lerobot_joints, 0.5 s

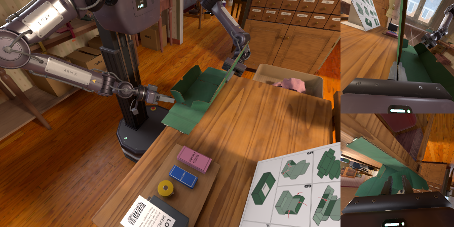R joints -20 77 -52 124 25 3 12, 336 -163 812, 67 60 -43, -74 55 -38, 26. L joints 54 41 -87 61 -34 61 -142, 510 100 815, -7 -97 -23, -97 1 23, 3. Torso joints 721. Base. Camera 655 -658 1324, -38 58 -72, 86 51 -4
{"right_j1.pos": -19.7, "right_j2.pos": 76.8, "right_j3.pos": -52.2, "right_j4.pos": 123.9, "right_j5.pos": 25.2, "right_j6.pos": 3.0, "right_j7.pos": 11.9, "right_grip.pos": 24, "left_j1.pos": 54.5, "left_j2.pos": 40.7, "left_j3.pos": -87.2, "left_j4.pos": 61.0, "left_j5.pos": -33.6, "left_j6.pos": 61.1, "left_j7.pos": -141.5, "left_grip.pos": 2, "t1.pos": 720.7, "forward.pos": 0.0, "left.pos": 0.0, "turn_left.pos": 0.0}

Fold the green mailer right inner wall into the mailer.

{"right_j1.pos": -25.0, "right_j2.pos": 72.2, "right_j3.pos": -56.1, "right_j4.pos": 109.2, "right_j5.pos": 31.5, "right_j6.pos": 16.6, "right_j7.pos": 11.3, "right_grip.pos": 84, "left_j1.pos": 54.3, "left_j2.pos": 40.7, "left_j3.pos": -87.1, "left_j4.pos": 61.0, "left_j5.pos": -33.4, "left_j6.pos": 60.9, "left_j7.pos": -141.7, "left_grip.pos": 0, "t1.pos": 720.6, "forward.pos": 0.0, "left.pos": 0.0, "turn_left.pos": 0.0}
